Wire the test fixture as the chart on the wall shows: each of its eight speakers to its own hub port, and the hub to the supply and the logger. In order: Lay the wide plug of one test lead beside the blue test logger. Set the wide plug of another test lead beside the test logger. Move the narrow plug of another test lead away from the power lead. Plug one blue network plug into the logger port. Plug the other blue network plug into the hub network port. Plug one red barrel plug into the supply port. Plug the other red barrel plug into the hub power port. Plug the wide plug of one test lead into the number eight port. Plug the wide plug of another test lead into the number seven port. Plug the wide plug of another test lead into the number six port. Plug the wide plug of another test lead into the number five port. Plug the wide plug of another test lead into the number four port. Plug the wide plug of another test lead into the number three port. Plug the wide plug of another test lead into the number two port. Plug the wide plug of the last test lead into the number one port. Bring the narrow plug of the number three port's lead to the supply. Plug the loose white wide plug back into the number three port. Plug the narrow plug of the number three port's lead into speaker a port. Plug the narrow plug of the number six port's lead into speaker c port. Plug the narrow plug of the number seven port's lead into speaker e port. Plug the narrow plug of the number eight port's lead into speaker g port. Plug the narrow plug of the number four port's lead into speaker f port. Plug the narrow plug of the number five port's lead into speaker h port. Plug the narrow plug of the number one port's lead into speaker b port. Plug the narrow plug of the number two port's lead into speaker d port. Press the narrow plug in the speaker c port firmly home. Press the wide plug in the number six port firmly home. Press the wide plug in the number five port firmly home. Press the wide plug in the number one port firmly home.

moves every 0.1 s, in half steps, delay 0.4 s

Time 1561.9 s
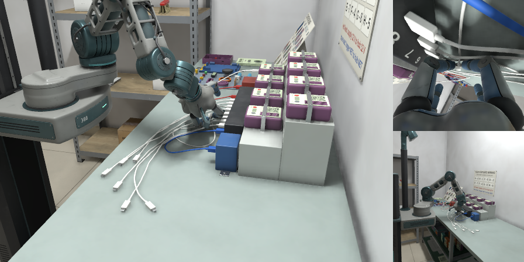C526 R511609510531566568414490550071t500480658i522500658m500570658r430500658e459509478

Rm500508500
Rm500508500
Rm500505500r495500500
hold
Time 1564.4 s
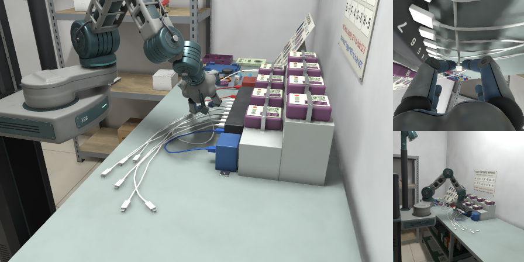C526 R508600515518571568417473549077t500480658i523500658m500576658r423500658e458502486

R501496503500500504500
hold
hold
hold
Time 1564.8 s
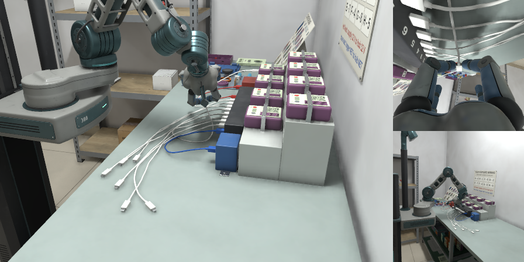C526 R507596518509572569421464549077t500480658i523500658m500576658r423500658e459500488

Re505494496
Re510486489
Re513480484
Re512480481
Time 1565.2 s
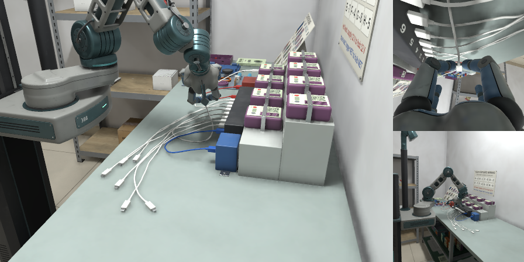C526 R507595518508572569422462549077t500480658i523500658m500576658r423500658e459500488

Re509482482
Re510486480
R500498500e509486478
Re509488478
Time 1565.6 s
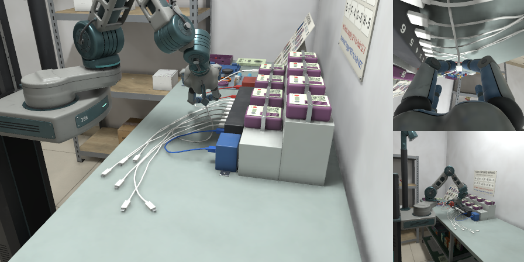C526 R507595518508572569422462549077t500480658i523500658m500576658r423500658e461497486

Re507492477
Re507492477
Re506494476
Re506496476
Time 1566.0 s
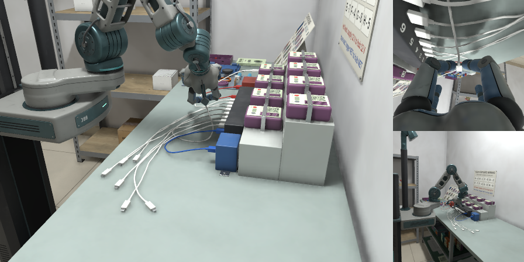C526 R507595518508573568422462549077t500480658i523500658m500576658r423500658e463493481

Re503498477
Re503498477
Re503498477
Re501500476
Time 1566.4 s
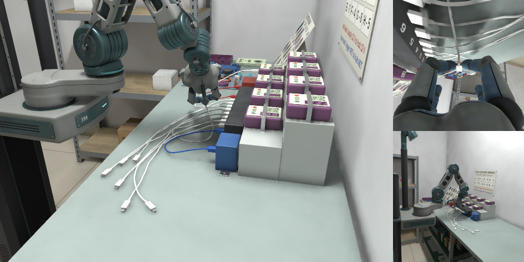C526 R507595518508573568422462549077t500480658i523500658m500576658r423500658e465492476

Re501502476
Re498502477
hold
Re498504479
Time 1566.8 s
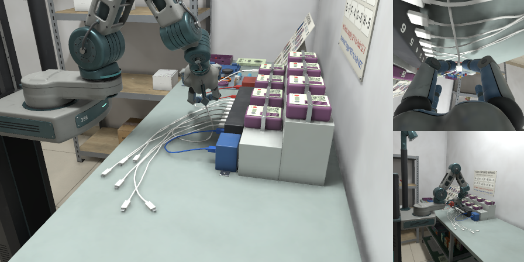C526 R507595518508573568422462549077t500480658i523500658m500576658r423500658e465491472

R500500500e495506475
Re494506477
Re493508478
Re492508480
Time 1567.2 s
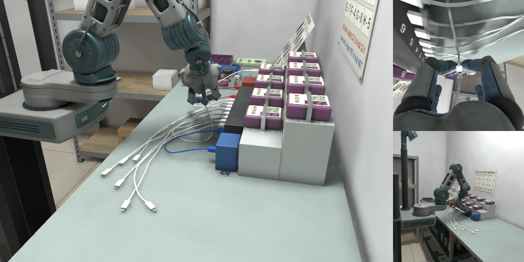C526 R507595518508573568422462549077t500480658i523500658m500576658r423500658e465491469

Re491510482
Re488512480
hold
Rt500503500i497500500m500499500r501500500e488512485
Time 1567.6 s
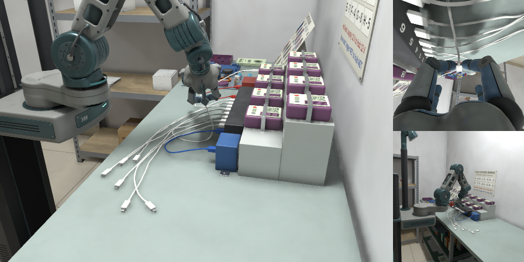C526 R507595518508573568422462549077t500480658i523500658m500576658r423500658e464493464

R499500506502498501500t500506500i494500500m500496500r503500500
R495500511501498503500t500501500i499500500
R494500524500496504500i500500499m500496500r503500500
R493502537500494509500t500499499m500496500r504500500
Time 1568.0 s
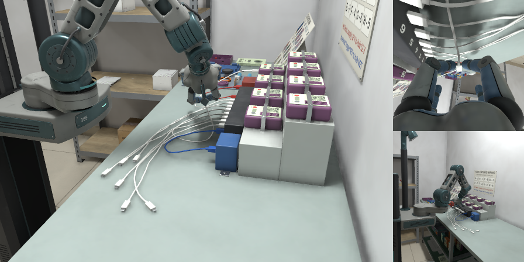C526 R507595518508573568422462549077t500480658i523500658m500576658r423500658e461495460

R490502542499492511500m500496500
R490504546499492511500m500496499r504500499
R488502550499492511500m500496500r504500500
R486502549499494511500m500495500r504500500
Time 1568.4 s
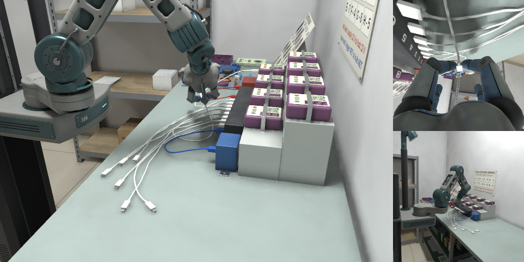C526 R506595522504572569421460547072t500481658i523500658m500572658r426500658e461496461

R485500551m500495500r505500500
R482498554500502504500m500495500
R481498555499504502500m500495500r504500500
R481498555500506500500m500495500r505500500
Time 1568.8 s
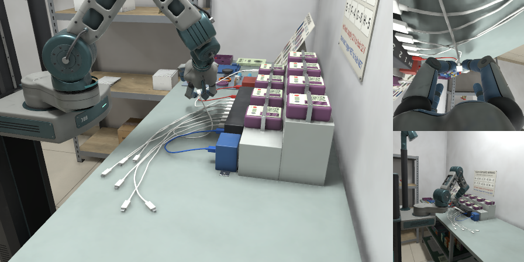C526 R503596533493573568423453543067t500481658i523500658m500567658r431500658e466498469

R479496554500508500500m500495500r505500500
R479496554500508500500m500495500r505500500
R480496553500508500500m500495500r505500500e481498524
R480496553501510498500m500495500r505500500e478494525
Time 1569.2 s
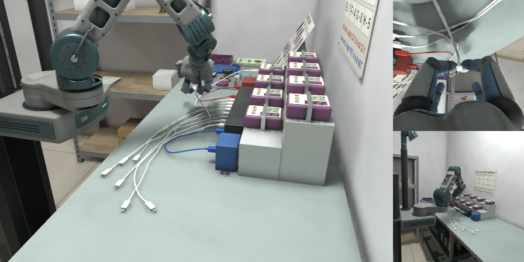C526 R499596545494573568425452545061t500481658i523500658m500561658r436500658e466496476

R483494543501516498500m500495500r505500500
R487494534500522500500m500495500r505500500
R491494522500530500500m500495500r505500500
R491492513500536500500m500495500r505500500
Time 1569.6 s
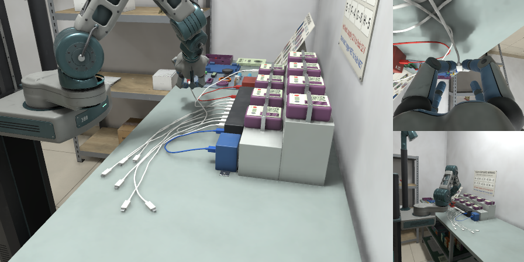C526 R495595555497573568427452549056t500481658i523500658m500556658r442500658e463495481

R492490512500538500500m500495500r505500500
R494492512500538500500m500495500r505500500
R494492512498538499500m500495500r505500500
R495492511498538499500m500495500r505500500
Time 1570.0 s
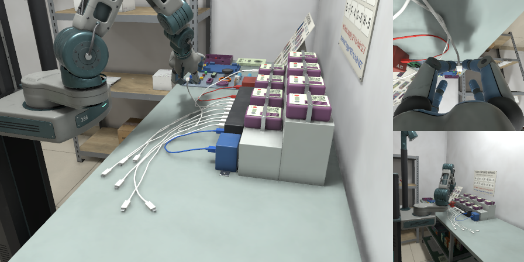C526 R493594561510573568438452561050t500481658i523500658m500550658r447500658e457492485

R495492511500540500500m500495500r505500500e461492511
R498492508500540500500m500495500r505500500e467502512
R502492501498538499500m500495500r506500500e473504513
R506492496498538499500m500495500r506500500e477500518
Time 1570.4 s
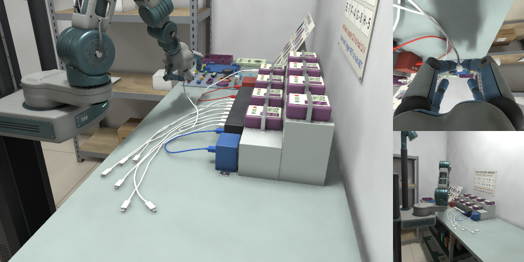C526 R492592564530573561460452578044t500481658i523500658m500544658r454500658e446487490

R511492492500540500500m500495500r506500500e481504520
R514492487501540498500m500495500r506500500e485502521
R516494481499540497500m500495500r506500500e490502529
R517494484498540499500m500495500r506500500
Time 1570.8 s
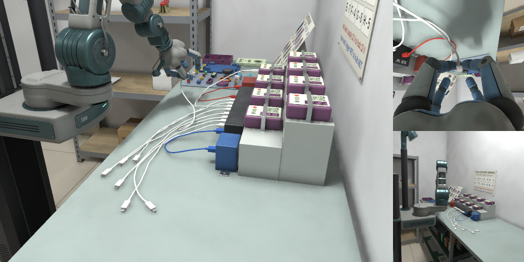C526 R493590564546573550483452586038t500481658i523500658m500538658r460500658e440487492

R517494484500538500500m500495500r506500500
R516494481500538500500m500495500r506500500
R515494483498540499500m500495500r506500500
R517494484498540499500m500495500r506500500
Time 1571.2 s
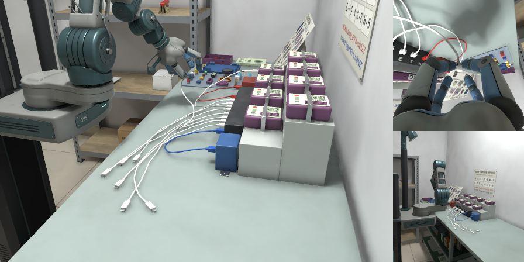C526 R496589561559573535509451587032t500481658i523500658m500532658r467500658e438487497

R514494485500538500500m500495500r506500500
R515494483500534500500m500495500r506500500
R514496487498528499500m500495500r506500500
R510496494498520499500m500495500r506500500
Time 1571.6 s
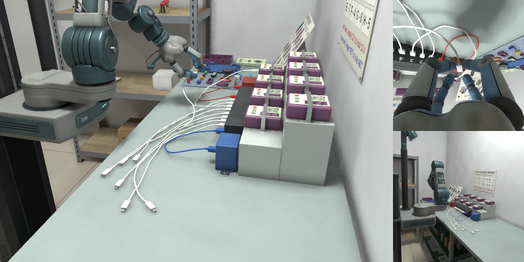C526 R499587557566573519530451582027t500481658i523500658m500526658r474500658e437488502

R505498496500512500500m500495500r506500500
R502498496500504500500m500495500r506500500
Rm500495500r506500500
Rm500494500r506500500
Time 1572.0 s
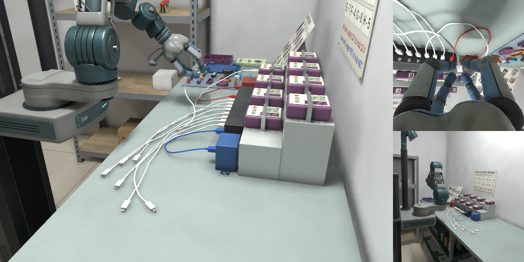C526 R503586554569573504548451573021t500481658i523500658m500521658r481500658e438490508

Rm500494500r506500500
Rm500494500r506500500
Rm500493499r505500499
Rt500503499i495500498m500494497r506500497
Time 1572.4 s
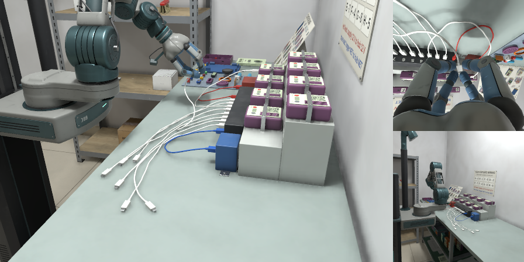C526 R503586553569573501550452572015t500481658i523500658m500515658r488500658e438490509

Rt500508496i487500495m500487492r513500492
Rt500513493i480500490m500480486r521500486
Rt500513493i479500489m500478485r523500485
Rm500478486r522500486
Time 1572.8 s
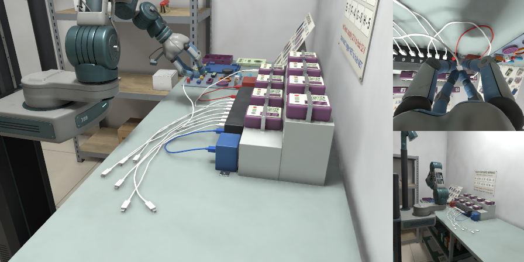C526 R503586553569573501550452572012t500481658i523500658m500512659r491500659e438490509

hold
Rt500510495
Rt500516492i471500483m500471480r529500479
Rt500520489i466500478m500466474r534500473
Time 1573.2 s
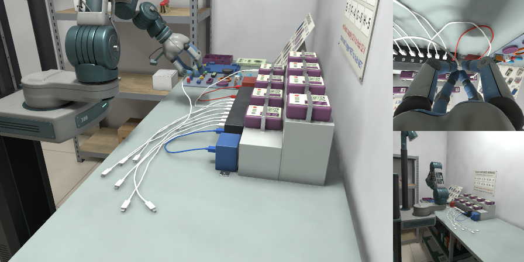C526 R503586553569573501550452572007t500485656i521500657m500510657r493500658e438490509

Rt500519488i465500477m500465473r535500472
hold
hold
Rt500517491m500477484r523500484
Rm500506500r494500500
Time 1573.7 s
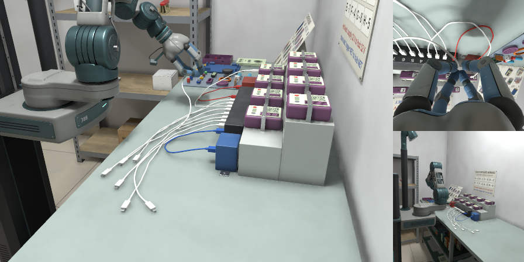C526 R503586553569573501550452572005t500486656i521500657m500510657r493500657e438490509

hold
Rm500515505r485500506
Rt500515492m500515505r485500505
Ri470500481m500515505r485500505
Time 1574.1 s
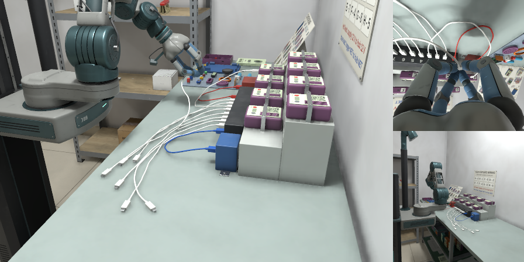C526 R503586553569573501550452572005t500486655i521500657m500510657r493500657e438490509

Rm500515504r485500504
Rm500515503r485500503
Rm500516502r484500503
Rm500516502r484500502
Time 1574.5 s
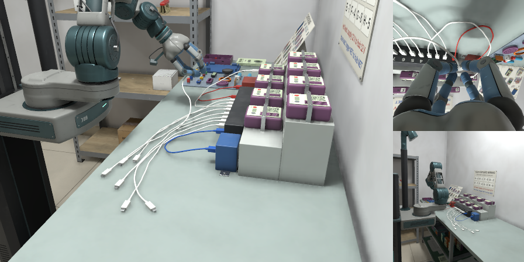C526 R503586553569573501550452572018t500486656i521500657m500523661r480500661e438490509

Rm500516501r484500501
hold
R502500501
R508500497500504500500
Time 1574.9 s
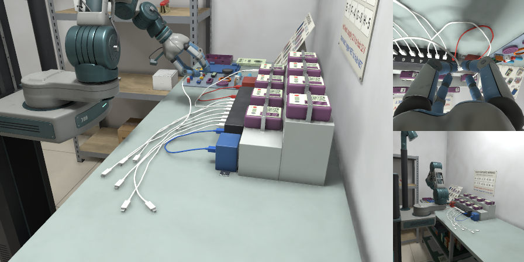C526 R503586553569573501550452572036t500486656i521500657m500541665r462500665e438490509

R517502493500506500500
R530502486500510500500
R543502482500516500500
R552502477500520500500
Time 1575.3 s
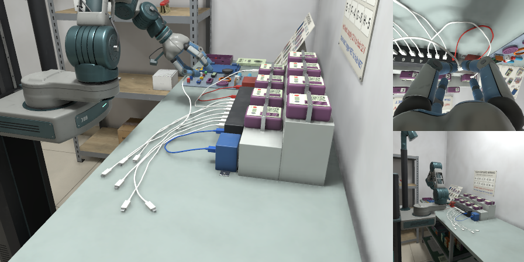C526 R503586553569573501550452572051t500486656i521500657m500556666r447500666e438490509

R555502476500522500500
R556502475500522500500
R557502475500520500500
R557502475501518498500
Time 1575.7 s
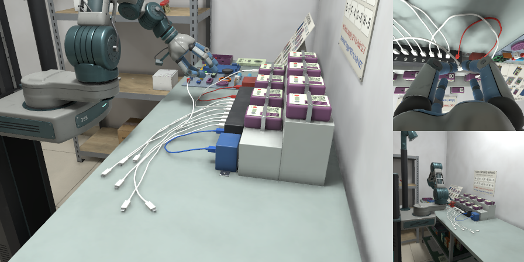C526 R509586550568573496556452568051t500486656i521500657m500556666r447500666e441491511

R553504475501514498500
R546506481500508500500
R539506484500504500500
R529506488
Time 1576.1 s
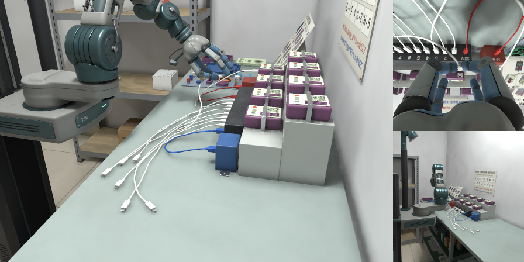C526 R523587544566573484567452557051t500486656i521500657m500556666r447500666e449495515

R520502492
R509500496
hold
hold
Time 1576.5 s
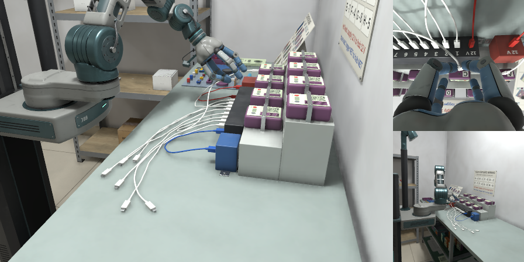C526 R532588540565573480570452553051t500486656i521500657m500556666r447500666e454497516

hold
Rm500506498r494500498
R500500500r493500498
Rm500506498r492500498
